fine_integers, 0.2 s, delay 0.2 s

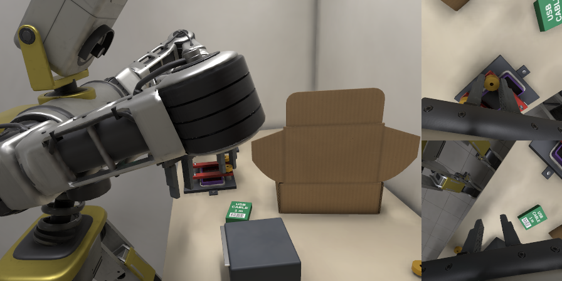R 240 -20 112, 0 0 -100, 62 79 0, 32. L 343 191 52, 0 0 -100, -81 -58 0, 27. Base. Camera 333 -579 423, -4 94 -35, 100 1 -9
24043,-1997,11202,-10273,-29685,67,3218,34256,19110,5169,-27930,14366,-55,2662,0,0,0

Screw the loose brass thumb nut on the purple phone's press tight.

24051,-2007,11207,-10272,-29685,64,3218,34265,19117,5074,-28399,13415,-52,1675,-3,-6,0
